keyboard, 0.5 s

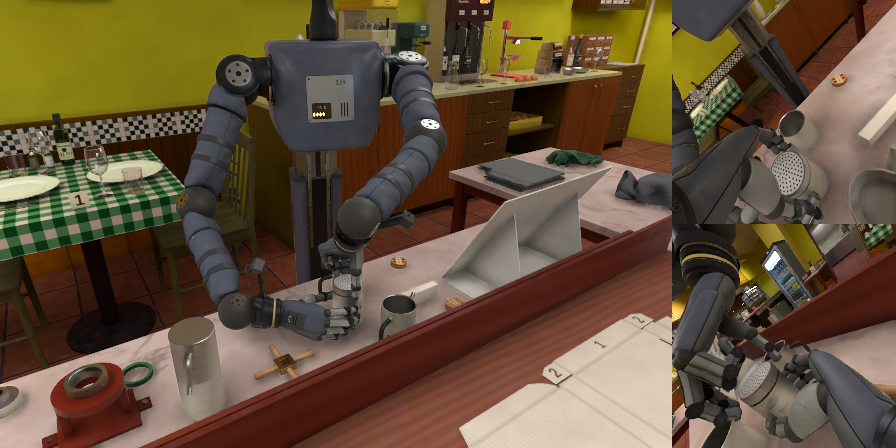R 9 552 793, 70 21 69, 70 0 -71, 56, tips 15 11 124, 21 83 125, 4 82 125, -13 79 122, -28 78 110. L 19 506 804, 1 100 1, 31 1 -95, 75, tips 16 -1 124, 24 -91 125, 6 -91 125, -10 -43 59, -22 -41 52. Base. Camera 611, 0 42 91, 100 1 0

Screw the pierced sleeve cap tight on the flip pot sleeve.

R> a2 w2 e12 x14 L> d1 s1 q53 l1 x1 ring 0 2 5 little 1 2 5
